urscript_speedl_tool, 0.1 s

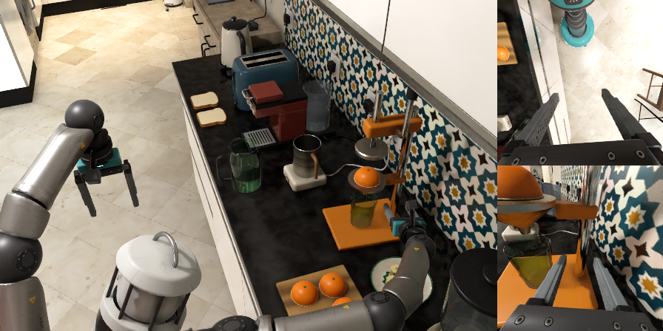R 377 963 948, 4 33 94, 100 1 -4, 50. L -329 694 720, 0 100 0, -96 0 -28, 80. Camera 1060, -3 64 77, 100 5 0

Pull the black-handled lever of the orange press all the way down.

speedl(in_tool([-0.004, 0.017, 0.104, 0.00, 0.00, 0.00]), a=5) # right
rq_move(96) # right
speedl(in_tool([0.000, 0.000, 0.000, 0.00, 0.00, 0.00]), a=5) # left
rq_move(0) # left
